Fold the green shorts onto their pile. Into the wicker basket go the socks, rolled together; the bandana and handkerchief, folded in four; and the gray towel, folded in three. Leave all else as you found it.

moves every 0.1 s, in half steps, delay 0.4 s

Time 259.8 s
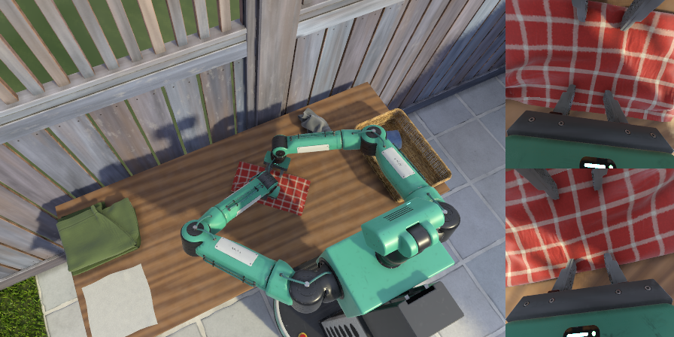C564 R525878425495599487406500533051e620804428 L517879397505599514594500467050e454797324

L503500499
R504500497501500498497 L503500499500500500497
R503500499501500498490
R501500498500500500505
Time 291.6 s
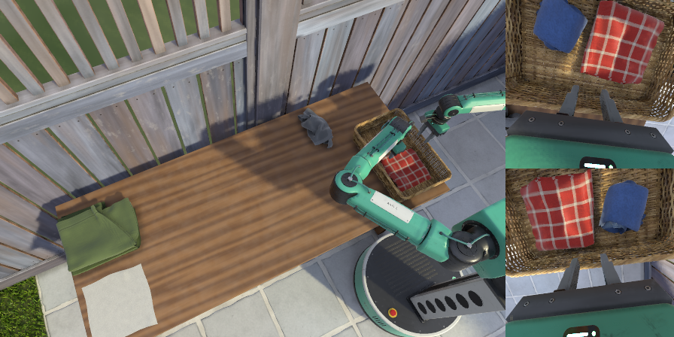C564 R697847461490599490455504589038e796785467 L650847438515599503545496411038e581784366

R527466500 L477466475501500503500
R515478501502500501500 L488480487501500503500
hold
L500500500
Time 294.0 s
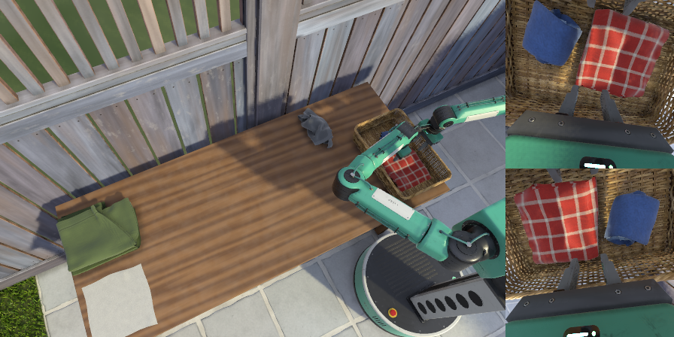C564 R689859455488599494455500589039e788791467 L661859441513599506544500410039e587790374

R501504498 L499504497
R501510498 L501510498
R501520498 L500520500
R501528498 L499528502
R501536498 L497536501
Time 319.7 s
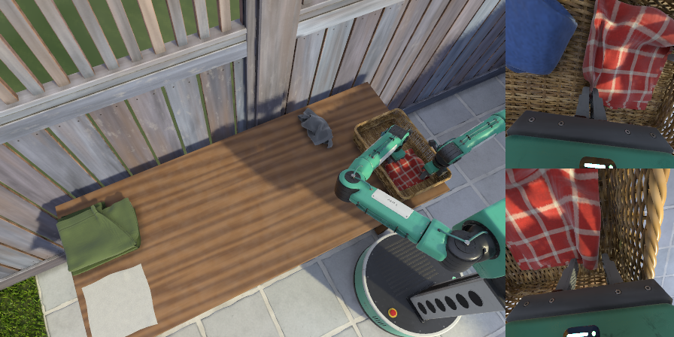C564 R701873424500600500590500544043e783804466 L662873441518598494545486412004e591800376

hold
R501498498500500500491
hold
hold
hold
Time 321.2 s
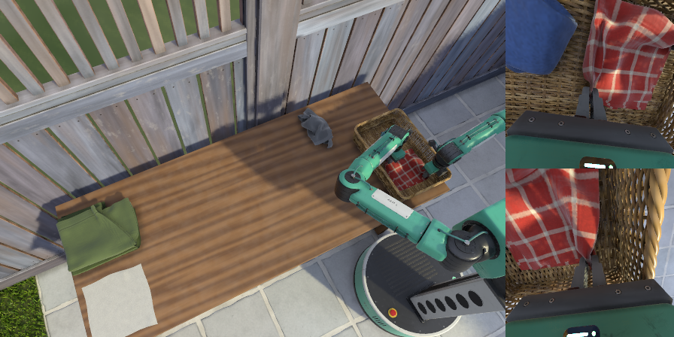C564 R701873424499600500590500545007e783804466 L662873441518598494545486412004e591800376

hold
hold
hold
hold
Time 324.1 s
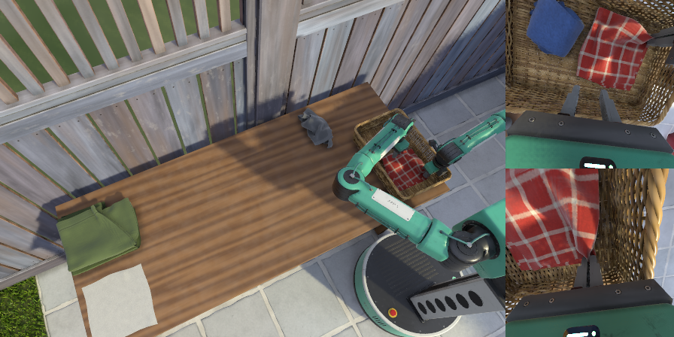C564 R701873424499600500590500545002e783804466 L653850438516599496552488416036e584787370

L435468447500478509500
R501500498 L434468449500478509500
L434468449500478509500
L436468450500478509500e479478434
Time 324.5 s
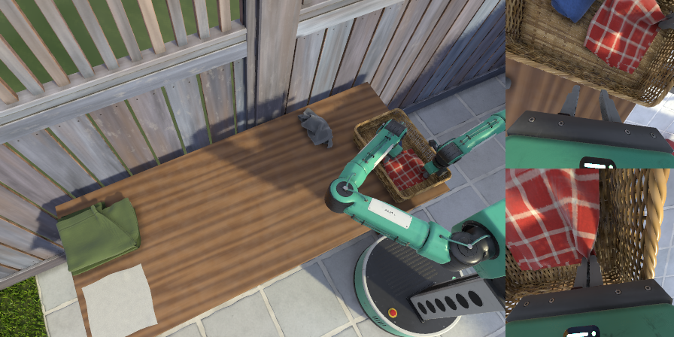C564 R701873424499600500590500544002e783804466 L640844429511599498564492424036e577783360

L438468449500478509500
L451474460499482506500
L465482471500488504500
L483490485
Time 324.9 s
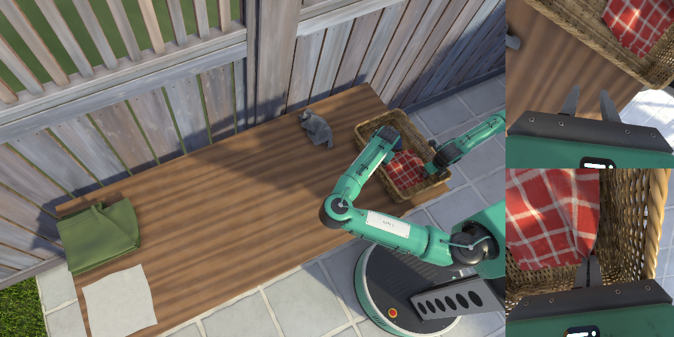C564 R701873424500600500590500545002e783804466 L624837417504600500578497437036e569778340

L496494496499498502500
hold
L503498499
hold
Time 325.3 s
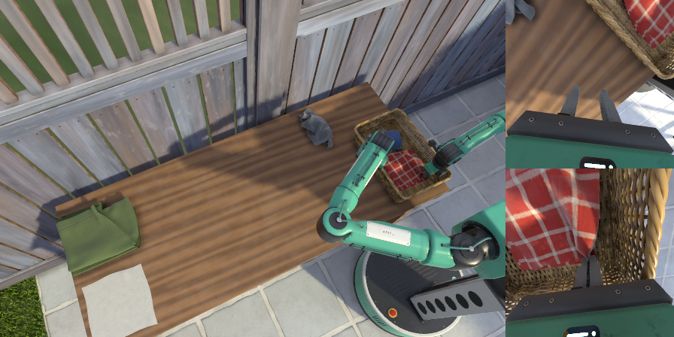C564 R701873424500600500590500545002e783804466 L616833411501600501584500445036e567776331

hold
hold
L504498500
hold
hold
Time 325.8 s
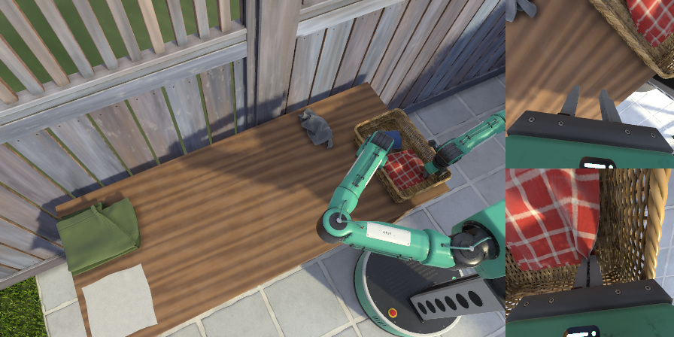C564 R701873424500600500590500545002e783804466 L616833411500600500584500445036e567776331

hold
R501492498
R500482500
R497470501499500502500
R495460502
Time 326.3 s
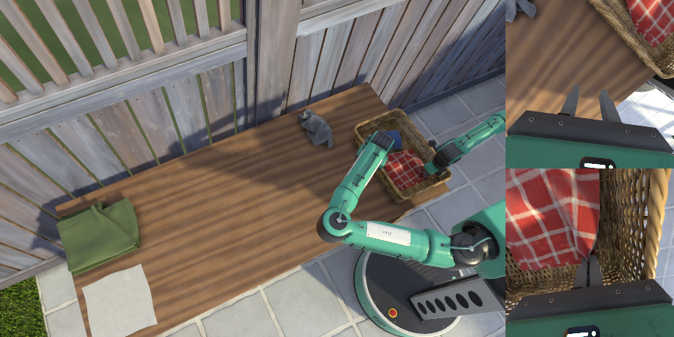C564 R701873424500600500590500545002e783804466 L616833411500600500584500445036e567776331

R492450503498498504500
R489442504498498504500
R491438504498500504500e499462506
R491436504498500504500
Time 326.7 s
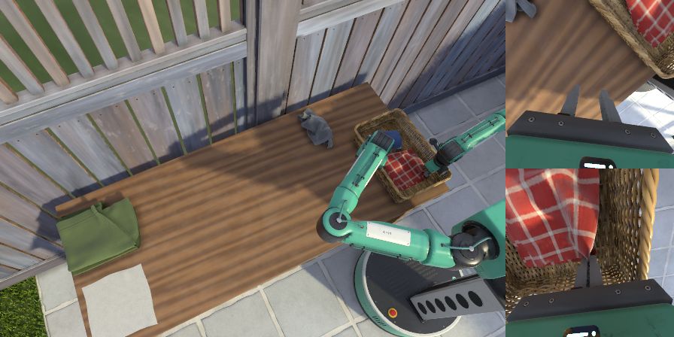C564 R700869424499600500590501544002e783803466 L616833411500600500584500445036e567776331

R491438504498500504500
R491438504498500504500
R491438504498500504500
R491438504498500504500
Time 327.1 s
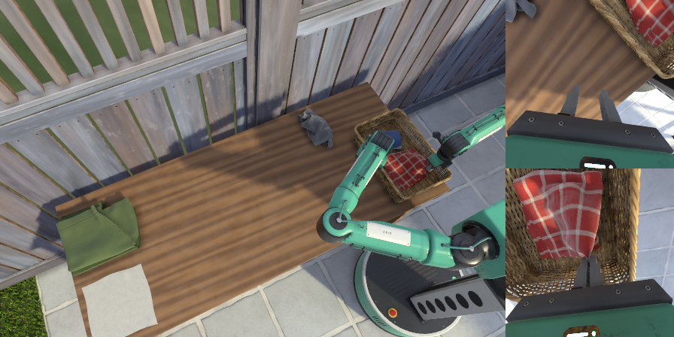C564 R698856425496600499589504545002e783796467 L616833411500600500584500445036e567776331

R489438504497500505500
R488436505499500506500
R488438505499500506500
R488440505499500506500
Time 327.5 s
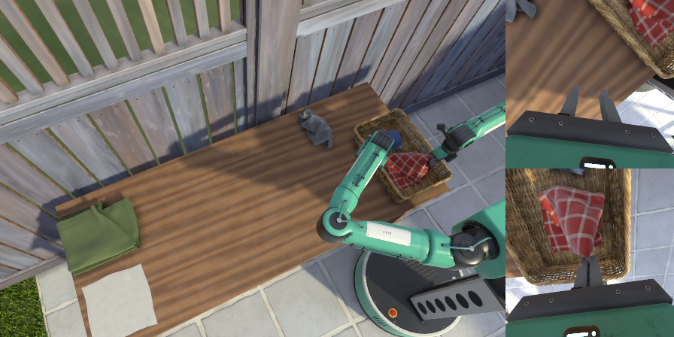C564 R695842426494600497589507545002e783788468 L616833411500600500584500445036e567776331

R489438508500500509500e503468499 Le501498503
R489438508500500509500
R490436506501502507500
R488436505501502507500
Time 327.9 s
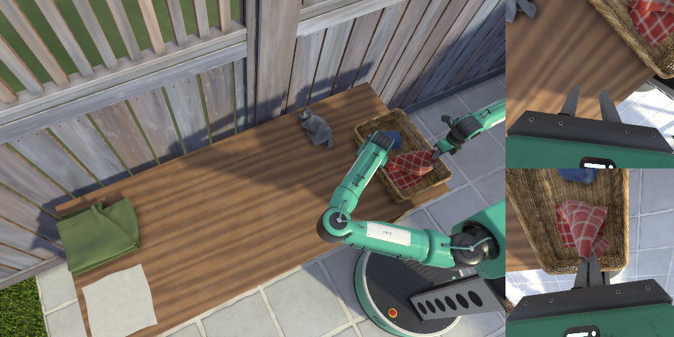C564 R692829427489599496589512545002e783782468 L616833411500600500584500445036e567776331

R487438507500500509500
R487438507500500509500
R488438505501500507500
R487438507501500507500
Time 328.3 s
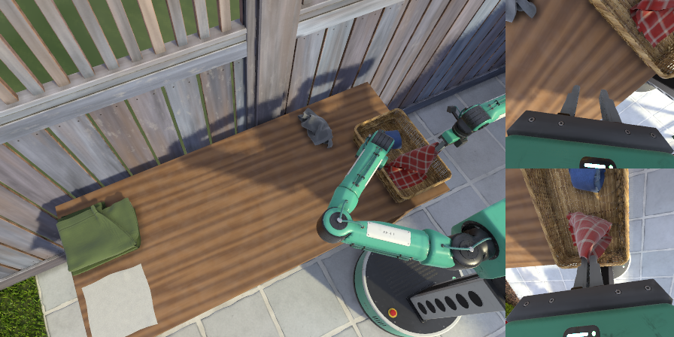C564 R690815429483599496588516544002e783776468 L616833411500600500584500445036e567776331

R489438508500500509500
R489438508500502509500
R491438509500502509500e504472497
R492436512499502511500
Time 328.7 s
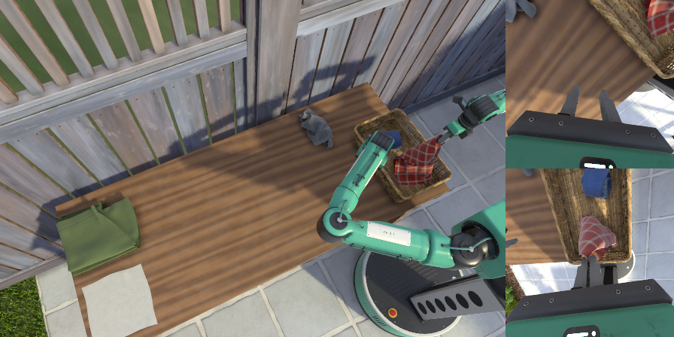C564 R687802431478597496587521544002e783770468 L616833411500600500584500445036e567776331

R493436514501502512500
R494440517503502513500
R494438517502502514500
R495438515500504513500
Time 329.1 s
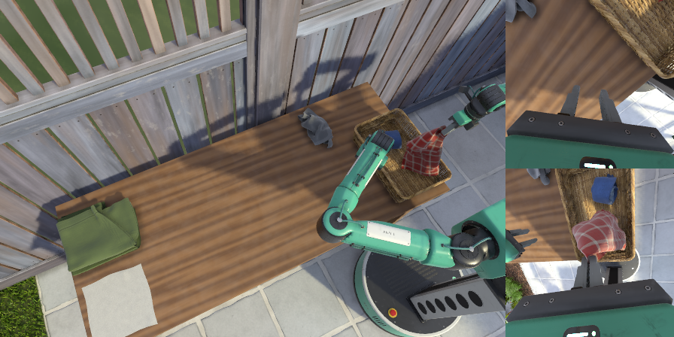C564 R684789433471596496586527543002e783764467 L616833411500600500584500445036e567775331

R495436515501504512500
R494436517503502513500
R494438517502502514500
R494438517502504514500
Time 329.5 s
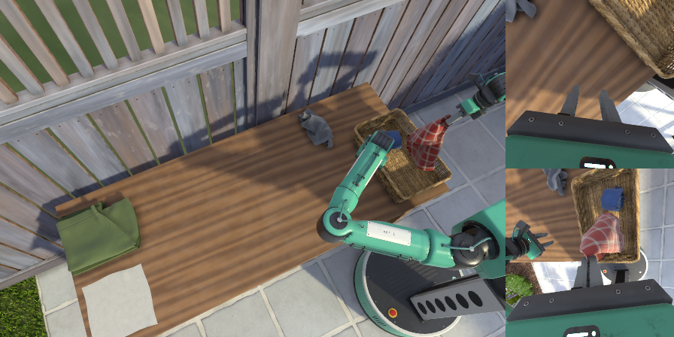C564 R682776437463593498584535542002e785761466 L616833411500600500584500445036e567775331

R494438517501504512500e503478495
R495438515501502512500
R496444513501502512500
R496454512502502510500
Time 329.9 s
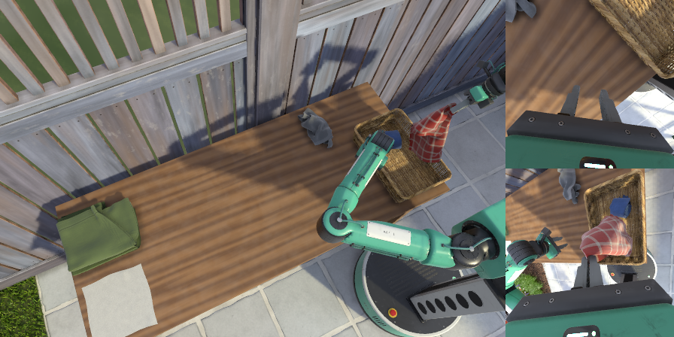C564 R681765440455589499581541541002e786758465 L616833411500600500584500445036e567775331

R498468508501502507500
R500478504
R502488501501500503500
R501494498501500503500
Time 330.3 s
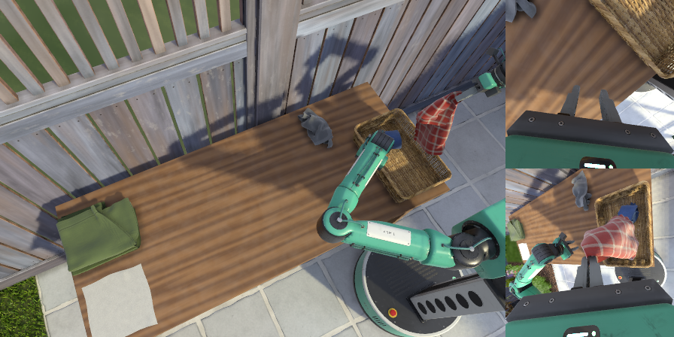C564 R679752444448585501578548539002e786753464 L616833411500600500584500445036e567775331

hold
hold
hold
hold
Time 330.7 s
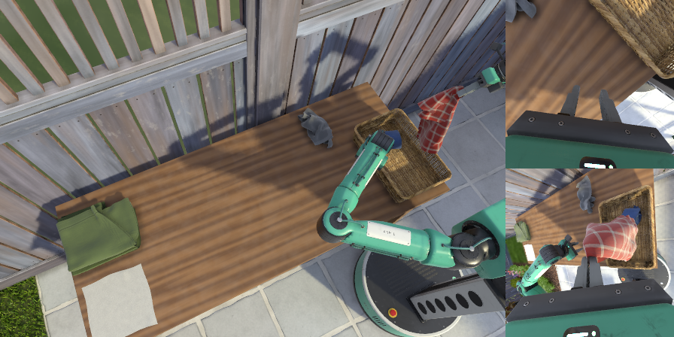C564 R679749445446584501578549539002e786752464 L616833411500600500584500445036e567775331

R505500498
hold
hold
hold
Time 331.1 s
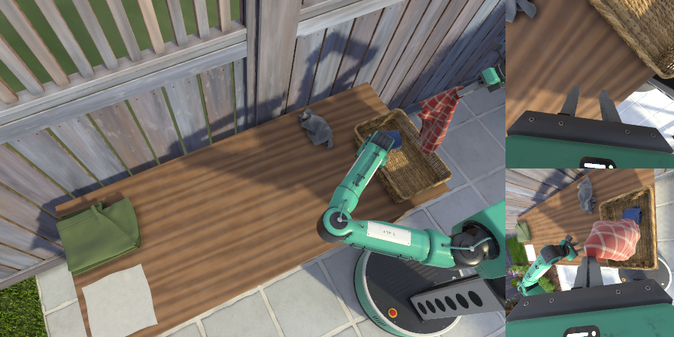C564 R679749445445584501577550539002e786752464 L616833411500600500584500445036e567775331

hold
hold
hold
hold
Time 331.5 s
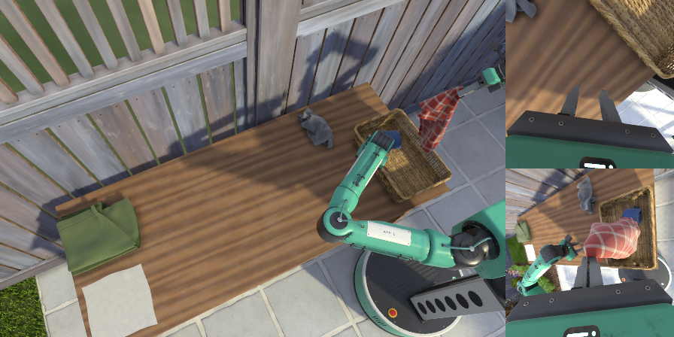C564 R679749445445584501577550539002e786753464 L616833411500600500584500445036e567775331

hold
hold
hold
hold
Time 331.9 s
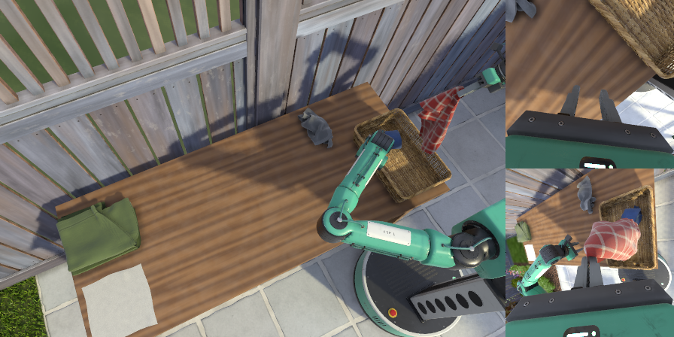C564 R679749445445584501577550539002e786753464 L616833411500600500584500445036e567775331

hold
hold
B500502500
B501508500
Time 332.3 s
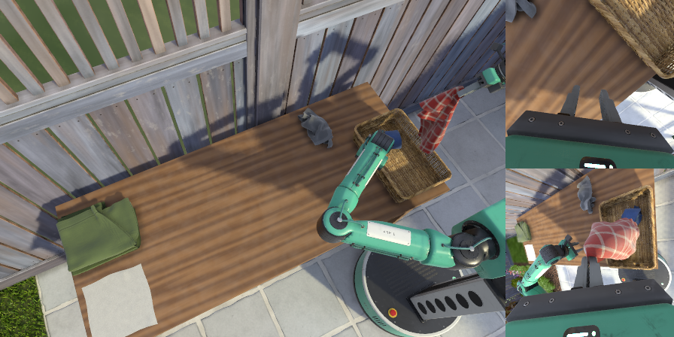C564 R679749445445584501577550539002e786753464 L616833411500600500584500445036e567775331

B502517500
L497500496 B503525500
B504533500
B505541500
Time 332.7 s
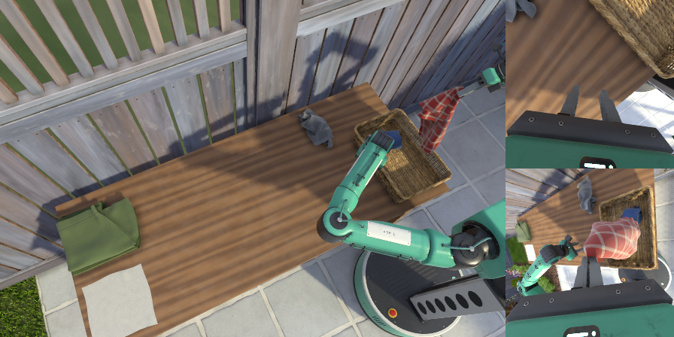C564 R679749444445584501577550539002e785753464 L615833411500600500584500445036e566775331

B506548500
B506553500
B507558500
B508564500
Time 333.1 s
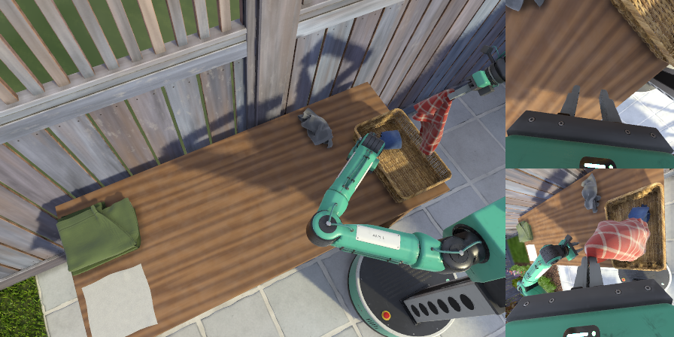C564 R666749440445584501577550539002e772753459 L603833406500600500584500445036e554775326

B508567500
B508570501
B508572501
B509572500
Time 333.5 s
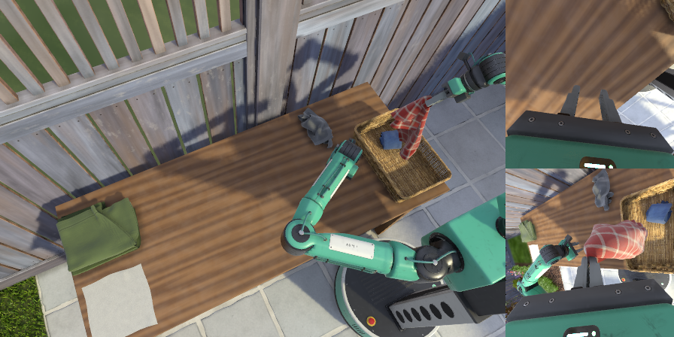C564 R643749432445584501577550539002e749753451 L580833398500600500584500445036e530775318

B509571500
B509571500
B508569500
B507565500
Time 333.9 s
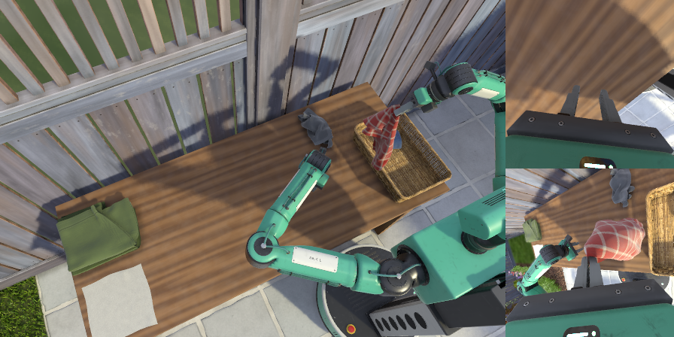C564 R613749421445584501577550539002e720753441 L550833387500600500584500445036e502775308

B507560500
B507556500
B506551500
B505543501
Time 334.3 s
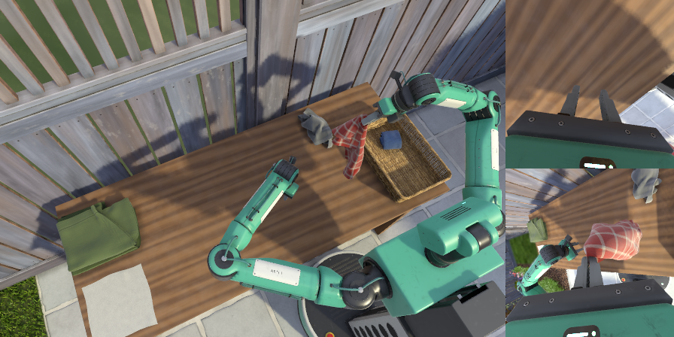C564 R585749411446584501577550539002e693753431 L522833377501600500584500445036e474775298

B504536501
B503529500
B503521500
B502512500
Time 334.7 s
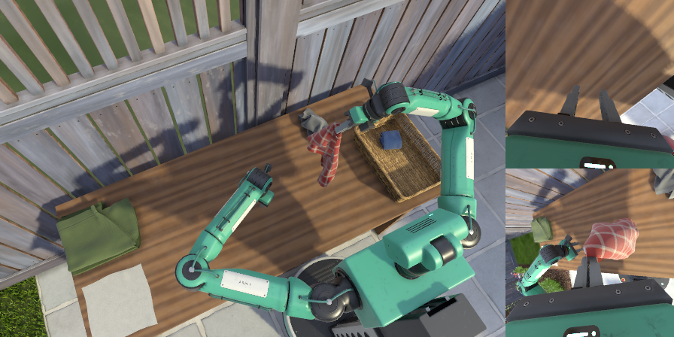C564 R564749404446584501577550539002e672753423 L502833370501600500584500445036e454775290

hold
hold
hold
hold
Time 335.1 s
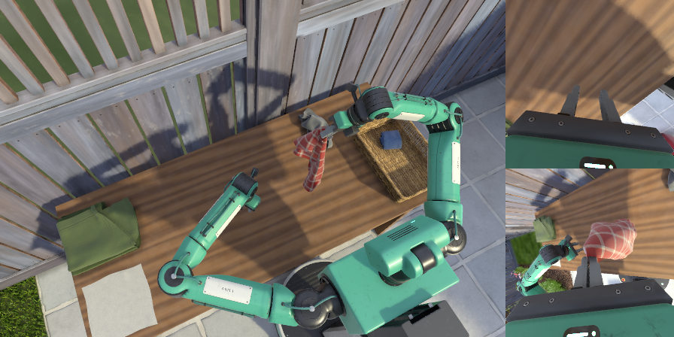C564 R555749400446584501577550539002e663753420 L493833367501600500584500445036e445775287

hold
hold
hold
hold
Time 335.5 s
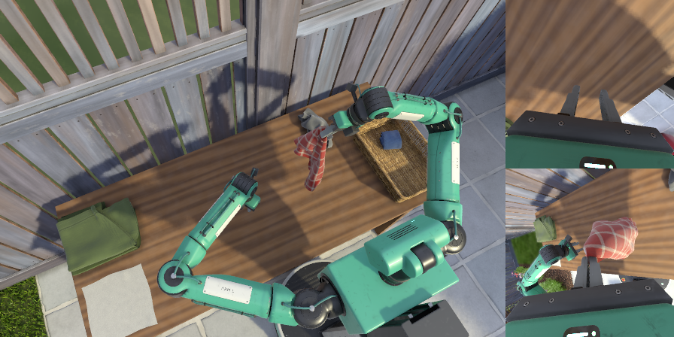C564 R556749401445584501577550539002e663753420 L493833367500600500584500445036e444775287

hold
hold
hold
hold
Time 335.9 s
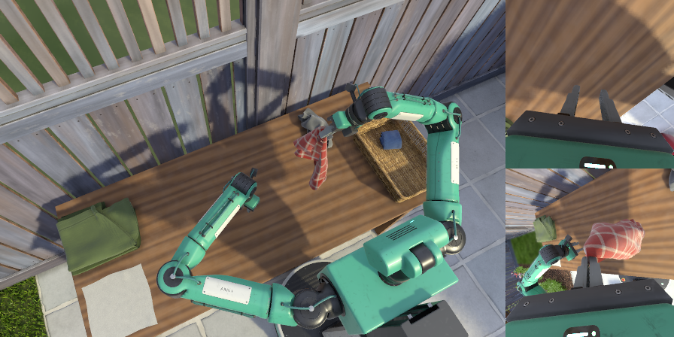C564 R556749401445584501577550539002e663753420 L493833367500600500584500445036e444775287

L504492500504502497500
L509486504506504492503
L513476509511506487500
L517468511515510483500
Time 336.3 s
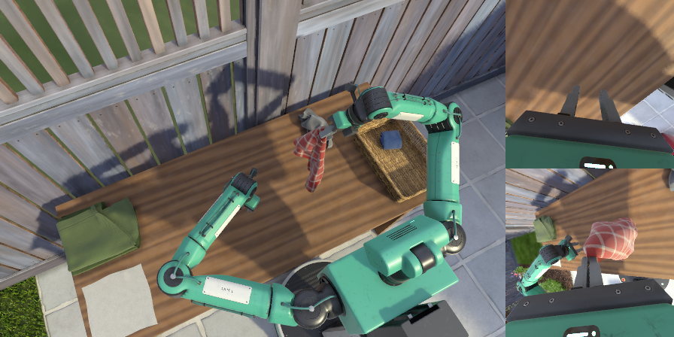C564 R556749401445584501577550539002e663753420 L493833367500600500584500445036e444775287

L521462513519512480500
L522460513520512479500
L522458513520510479500
L522458513521512477503
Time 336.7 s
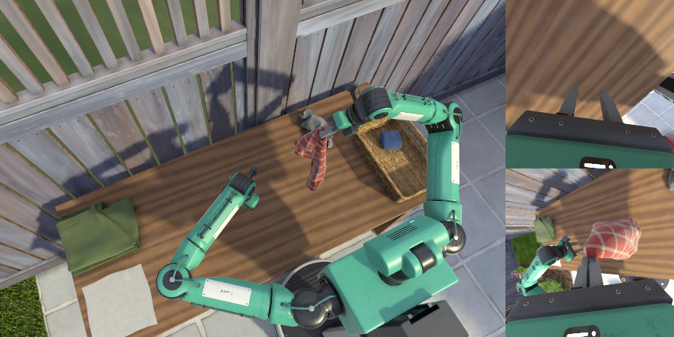C564 R556749401445584501577550539002e663753420 L495829369509599507581497441039e444775284

L521458515521512477500
L521458515520512479500
L524456514520512479500
L523456512520512479500
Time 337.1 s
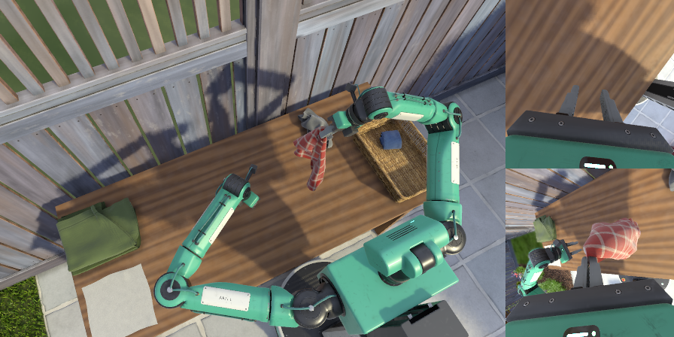C564 R556749401445584501577550539002e663753420 L500820372526594520575494434041e443777278

L523456512521512477500e500502487
L522456513521512477504
L522456513520512479500
L522456513520512479500
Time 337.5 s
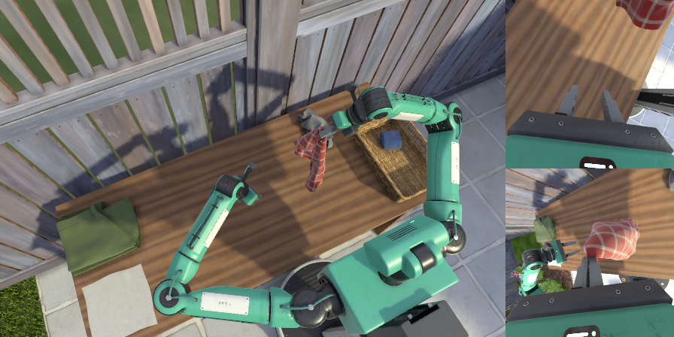C564 R556749401445584501577550539002e663753420 L504811375542585530567493426042e443778274

L523454512521512477500
L521454511521512477503
L521454511521512477500
L523454512518512478500
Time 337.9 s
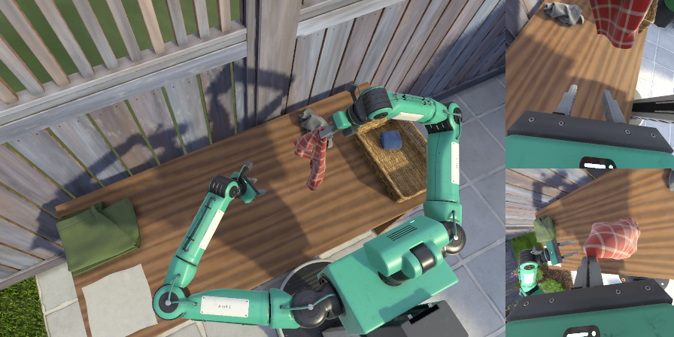C564 R556749401445584501577550539002e663753420 L508802378558572537559494420046e443780272

L521456511517512479500
L521460508519510480500
L515468505514508485500
L512478504510506489500
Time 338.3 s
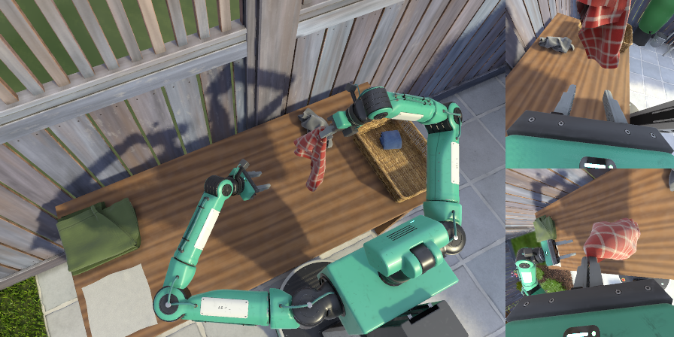C564 R556749401445584501577550539002e663753420 L511794380571558541552496415049e443782272

L506488501
hold
hold
hold
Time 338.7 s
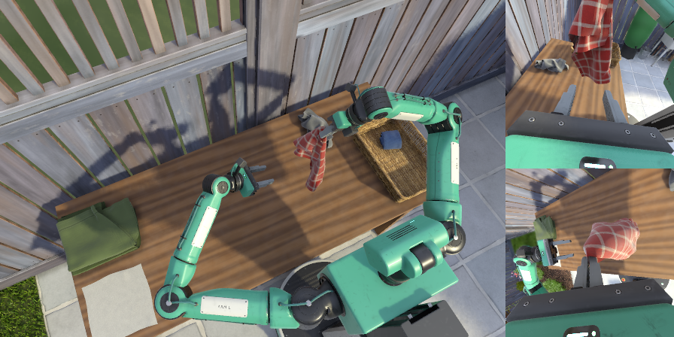C564 R556749401445584501577550539002e663753420 L515786382580543541545500411049e443786274

R503498499500502500500
R503498499500506500500
R501498498500510500500
R501498498500514500500
R501498498500518500500
R503500499500522500500
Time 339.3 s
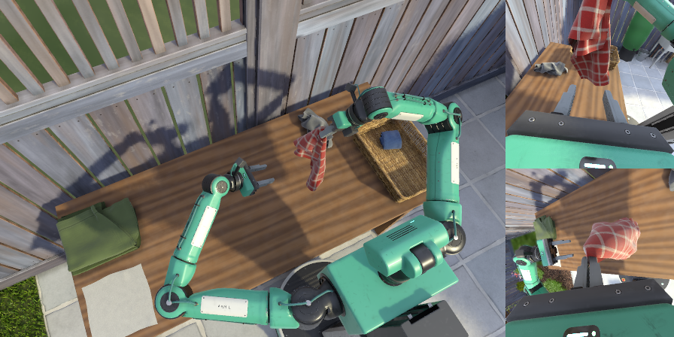C564 R556749401446584502578550538002e663752420 L515786382581542541545500411049e443786274

R503500499500524500500
R502498501502526501500
R502498501502526501500
R501498498500526500500
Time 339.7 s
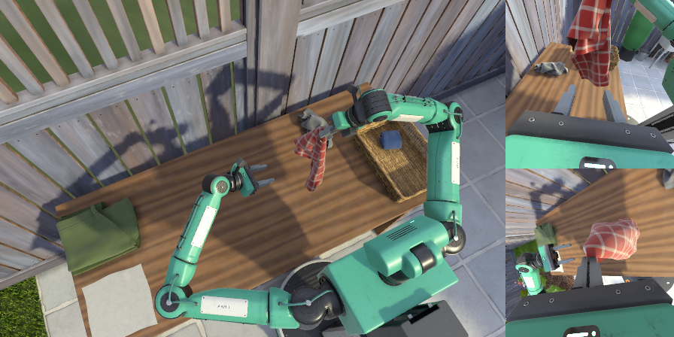C564 R555749401446584508582550529002e663750419 L515786382581542541545500411049e443786274

R501498498500526500500
R503498499500528500500
R504498500500526500500
R503498499500526500500
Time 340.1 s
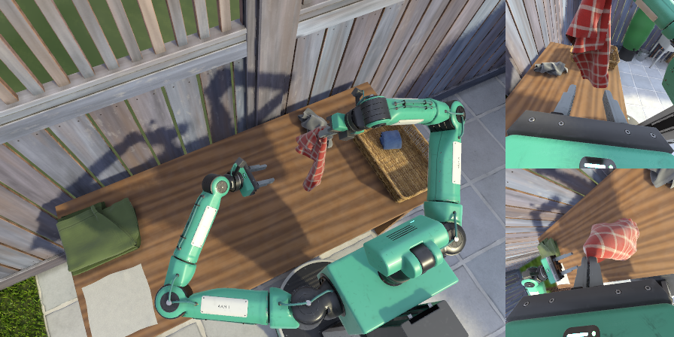C564 R555749401449584518586550514002e662746418 L515786382581542541545500411049e443786274

R503498499500526500500
R503498499500526500500e491476491
R503500499500526500500
R504498497500526500500
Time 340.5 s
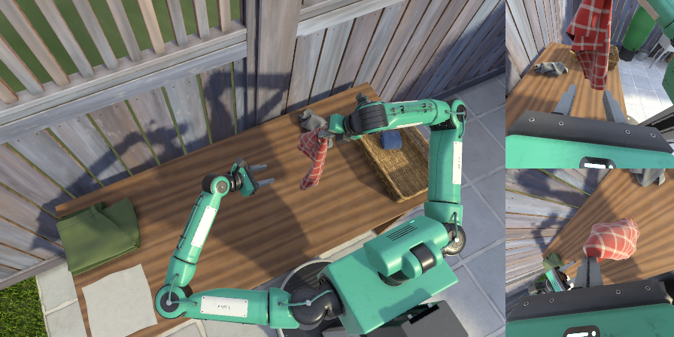C564 R555749401453584528587550497002e660742417 L515786382581542541545500411049e443786274

R504498497500526500500
R504498500500526500500
R504498500500526500500
R504498497500526500500
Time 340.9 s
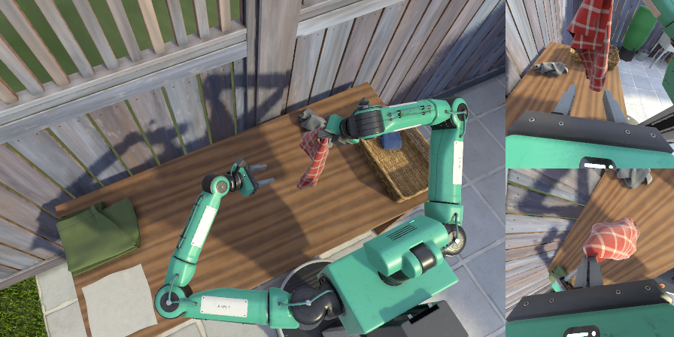C564 R555749401459584536585549480002e658737415 L515786382581542541545500411049e443786274

R504498497500526500500
R504498497500526500500e491470482
R505500498500528500500e497458474
R505498498502528501500
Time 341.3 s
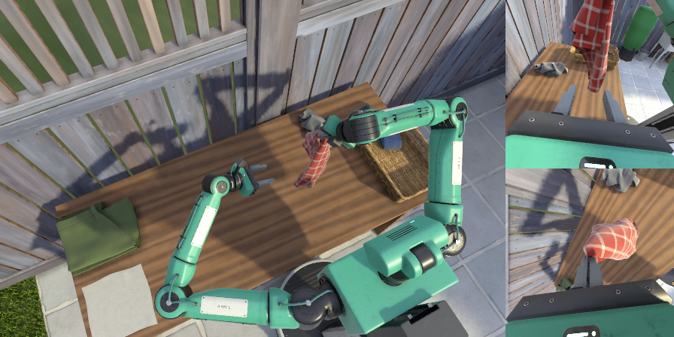C564 R555749401467584543579549464002e654733413 L515786382581542541545500411049e443786274

R505498498502526501500e491464478
R504498497500524500500e495458470
R505498498498524499500e495454466
R506498496500524500500e495460466
